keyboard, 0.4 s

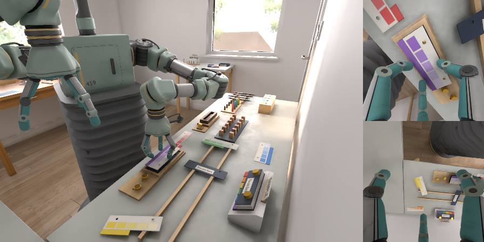R -265 171 411, 0 100 0, 81 0 59, 142, tips 0 -82 147, 71 41 147, -71 41 147. L -92 417 611, 0 100 0, 86 0 -51, 53, tips 0 39 146, 26 -18 145, -27 -18 145. Base. Camera 460, -1 43 90, 100 3 0

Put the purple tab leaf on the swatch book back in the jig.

L> d1 f8 x15
